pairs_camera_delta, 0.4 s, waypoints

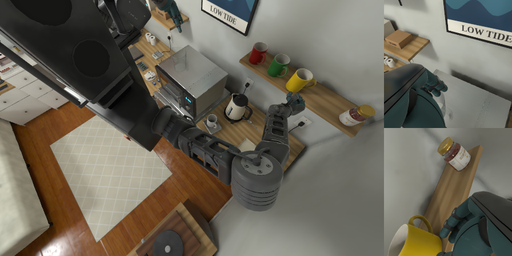R 490 -157 673, 29 -76 58, 88 45 15, 22, tips 15 29 124, 23 65 126, 6 66 126, -10 40 66. L -59 -515 701, 43 54 73, 1 80 -60, 96, tips 15 12 123, 21 -106 124, 4 -106 125, -13 -107 122. Base. Camera 2000, -3 -40 -92

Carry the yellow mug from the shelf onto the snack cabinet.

R: position x=+76 y=-14 z=+8 rotation rx=+0.6 ry=-0.4 rz=-1.2 grip=+1 thumb thumb_x=+0 thumb_y=+0 thumb_z=+0 middle middle_x=+0 middle_y=+0 middle_z=+0 ring ring_x=+0 ring_y=+0 ring_z=+0 | L: position x=+0 y=+0 z=+0 | base forward=+0 left=+0 turn_left=+0.0
